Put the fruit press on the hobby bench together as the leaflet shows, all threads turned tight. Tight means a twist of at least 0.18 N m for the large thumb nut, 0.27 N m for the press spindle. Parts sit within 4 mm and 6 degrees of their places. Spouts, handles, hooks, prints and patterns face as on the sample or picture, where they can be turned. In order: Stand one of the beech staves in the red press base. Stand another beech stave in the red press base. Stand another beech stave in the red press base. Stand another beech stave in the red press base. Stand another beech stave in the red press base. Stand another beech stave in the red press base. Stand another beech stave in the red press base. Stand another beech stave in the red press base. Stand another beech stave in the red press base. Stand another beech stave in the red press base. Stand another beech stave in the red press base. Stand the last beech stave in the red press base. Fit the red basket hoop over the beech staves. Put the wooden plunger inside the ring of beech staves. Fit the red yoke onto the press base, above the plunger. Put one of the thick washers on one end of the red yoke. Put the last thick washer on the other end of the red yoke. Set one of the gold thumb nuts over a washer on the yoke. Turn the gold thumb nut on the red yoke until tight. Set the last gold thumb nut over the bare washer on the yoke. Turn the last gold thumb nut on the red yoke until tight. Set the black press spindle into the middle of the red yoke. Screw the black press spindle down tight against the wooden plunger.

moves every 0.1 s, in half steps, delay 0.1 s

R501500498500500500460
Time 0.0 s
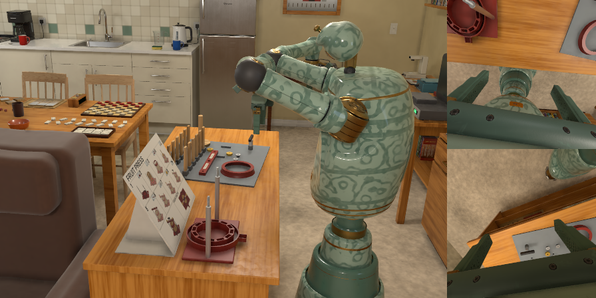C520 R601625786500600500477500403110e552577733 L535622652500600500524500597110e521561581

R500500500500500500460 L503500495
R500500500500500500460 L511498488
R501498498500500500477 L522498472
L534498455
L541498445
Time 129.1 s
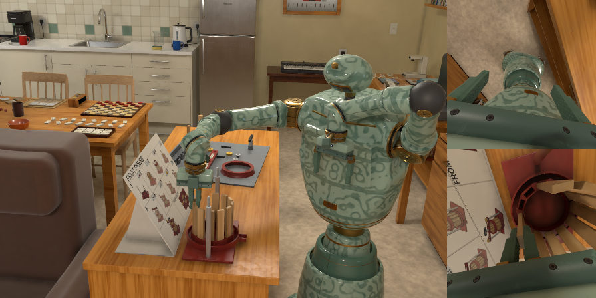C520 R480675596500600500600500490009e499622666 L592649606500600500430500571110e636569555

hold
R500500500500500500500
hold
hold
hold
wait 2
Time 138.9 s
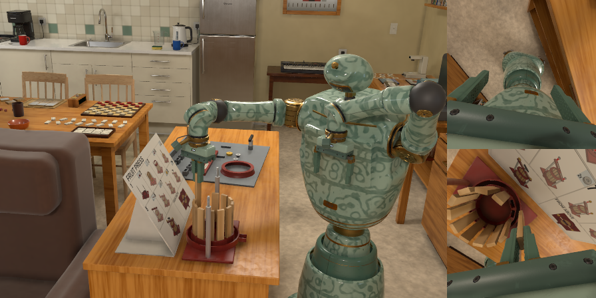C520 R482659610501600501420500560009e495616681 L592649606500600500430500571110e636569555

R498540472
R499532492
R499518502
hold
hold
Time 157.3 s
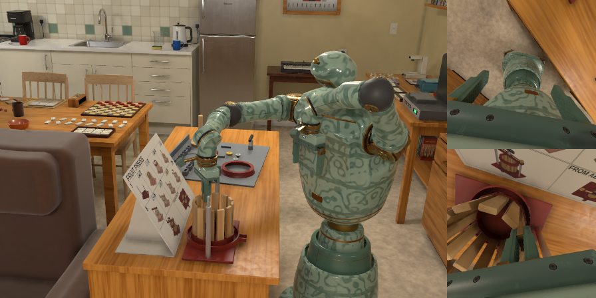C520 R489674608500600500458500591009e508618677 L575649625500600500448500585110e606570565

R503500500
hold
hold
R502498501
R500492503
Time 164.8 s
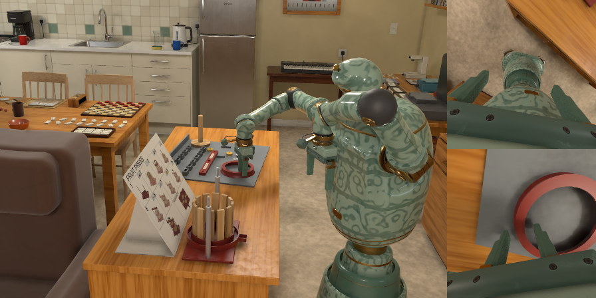C520 R525698723500600500469500595042e581622763 L580649598500600500469500595110e597570532

hold
hold
R500500500498500499460
R500500500498500499460
R500500500500500500461
hold
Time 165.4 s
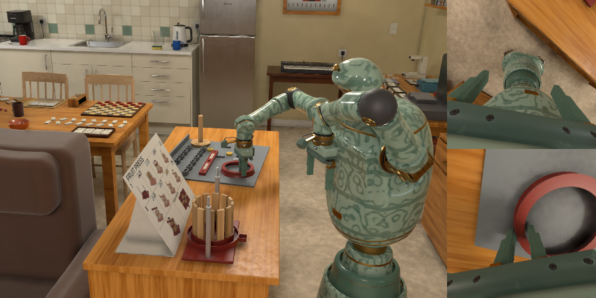C520 R525699723500600500469500595014e580622763 L580649598500600500469500595110e597569532

hold
hold
R502492501
R502482501
R501466496
R500448483
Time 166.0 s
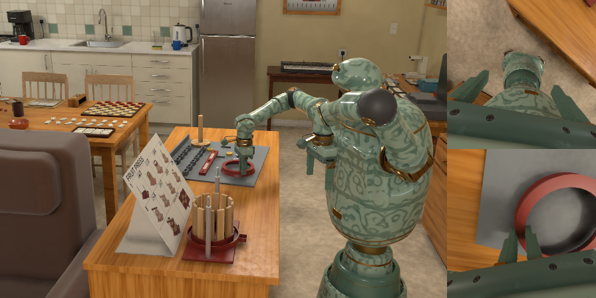C520 R525698723500600500469501595014e581622763 L580649598500600500469500595110e597570532

R503434458502494501500
R505430430502488501500
R508432408500482500500
R510436395500476500500
R510442388500472500500
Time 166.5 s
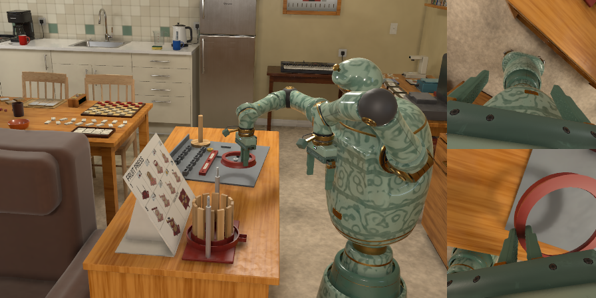C520 R526680707500600500460500592014e575621762 L580649598500600500469500595110e597569532

R513450384500472500500e406484453
R516458379500472500500e400476440
R519464379500470500500
R522470378500470500500
R524470378500472500500
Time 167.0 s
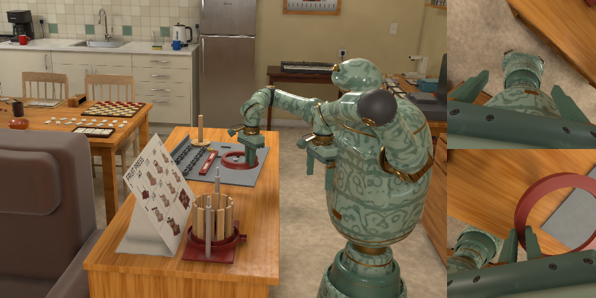C520 R529670680500600500441500580014e551617748 L580649598500600500469500595110e597570532

R529468379500472500500
R531464380499470502500
R531462380499472502500
R528460380500472500500
R525460381500472500500
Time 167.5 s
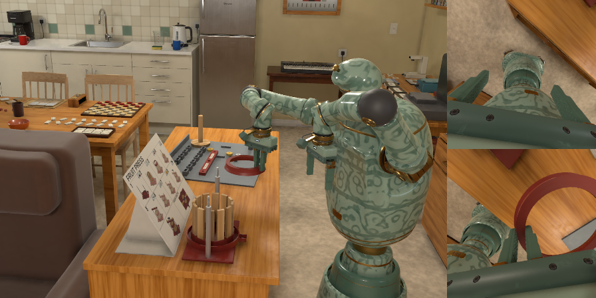C520 R537661646500600500421500561014e531611720 L580649598500600500469500595110e597570532

R523458380499472502500
R518458381499472502500
R509458379499470502500
R495462382499472502500
R475470385499472502500
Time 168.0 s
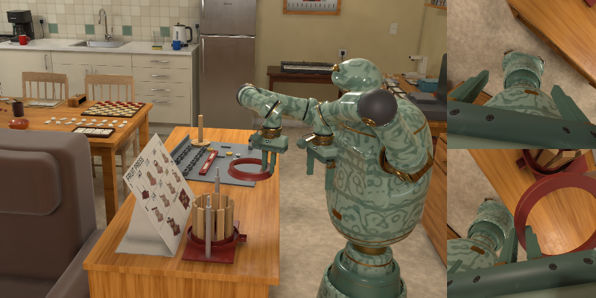C520 R541650615500600500408500538014e525602688 L580649598500600500469500595110e597570532

R451484400499474502500
R424498420499474502500
R404514445499476502500
R392530466499480502500
R402542483498486503500
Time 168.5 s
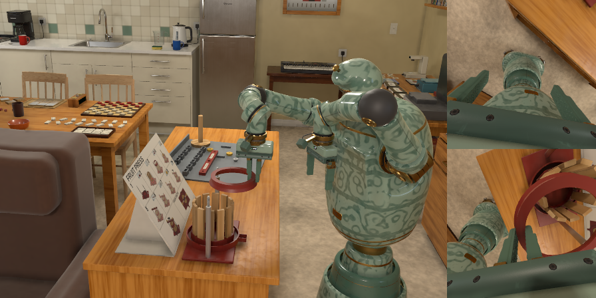C520 R524650594501600500401501516014e529598666 L580649598500600500469500595110e597570532

R424548493499492504500
R455546498500496503500
R478536500
R492522501
hold
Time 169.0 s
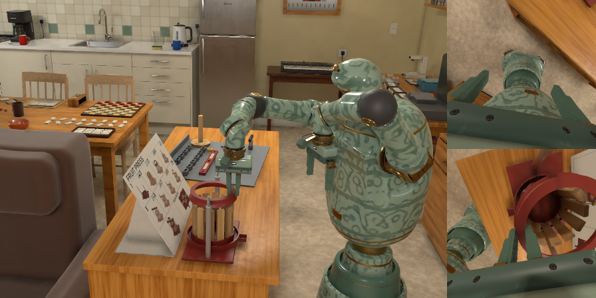C520 R511661592501600500401501510014e529605662 L580649598500600500469500595110e597570532

R500500503499500502500
hold
R500498500
R500500500500500503500
R501506498
R502508497500500503500
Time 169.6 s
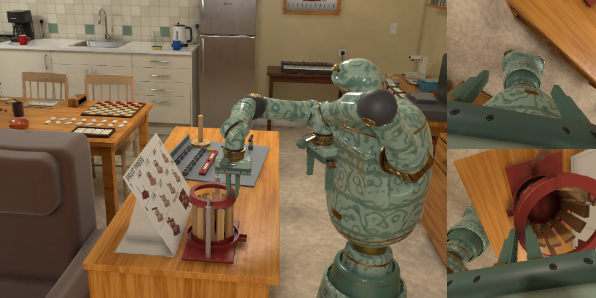C520 R511662592500600500401500510014e529606662 L580649598500600500469500595110e597570532

R502510497
R501508498
R502508501
R502508501
R502510501
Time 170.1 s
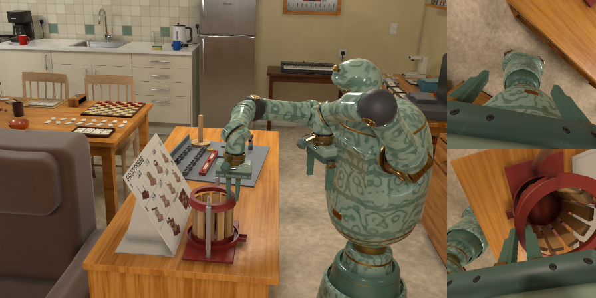C520 R511665592500600500401500510014e529607662 L580649598500600500469500595110e597570532

R500510500
R500510500
R500508500
R502508501
R504508501
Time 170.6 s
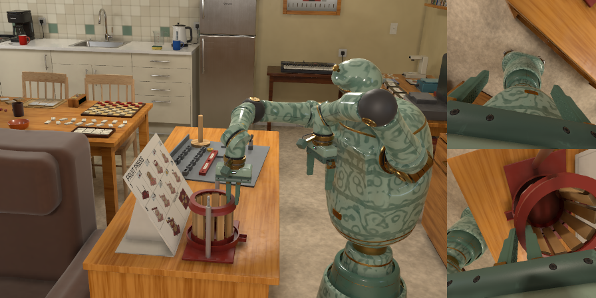C520 R511668592500600500401500510014e528609662 L580649598500600500469500595110e597570532

R504508501
R504508501
R504510501
hold
R500498500
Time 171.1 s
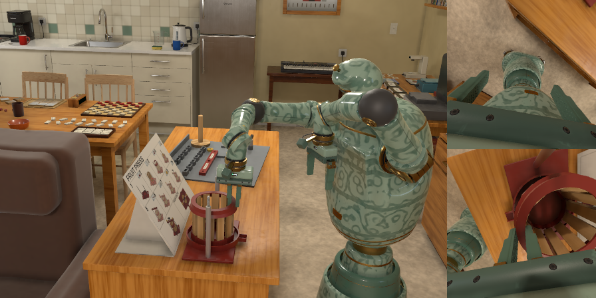C520 R512670592499600500401499510014e528610662 L580649598500600500469500595110e597570532

R497498500
hold
hold
hold
hold
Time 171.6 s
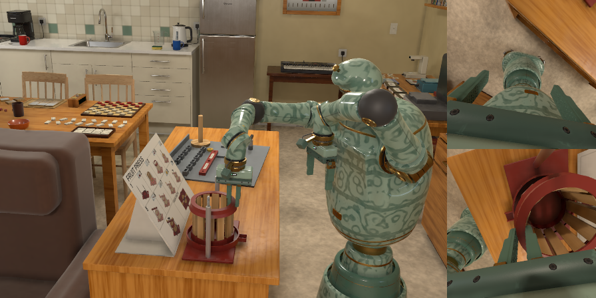C520 R511670592500600500401500510014e528610662 L580649598500600500469500595110e597570532

R502500501500500500532
hold
hold
hold
R500498500
R500490500
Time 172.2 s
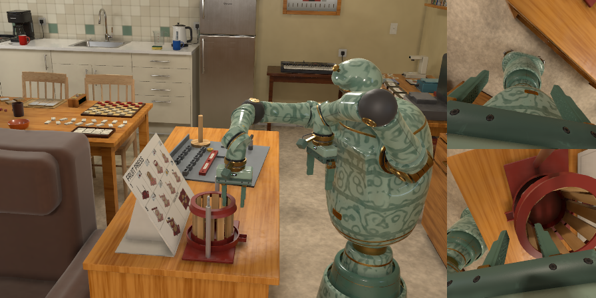C520 R511670592500600500401500510046e528610662 L580649598500600500469500595110e597570532

R500478500
R500458500
R502440501
R503424500
R503414500
